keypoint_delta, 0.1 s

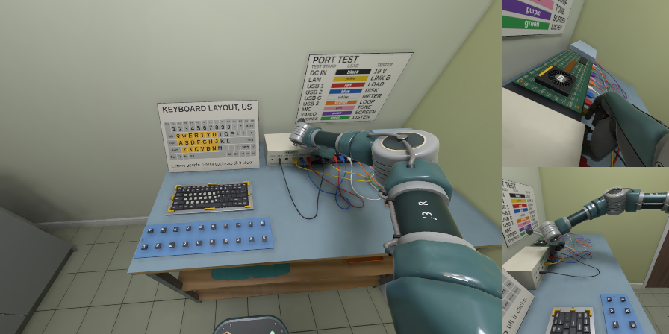R 320 525 564, 16 97 17, 99 -16 -2, 8, tips 19 30 105, 18 63 108, 6 43 74, -10 41 64, -22 39 59. Base. Head -4 45. Camera 571, 0 71 70, 100 0 0

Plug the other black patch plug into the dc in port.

R501484484485497517498497518t501494502i500500500m500500500r500500501l500500500 B500500502
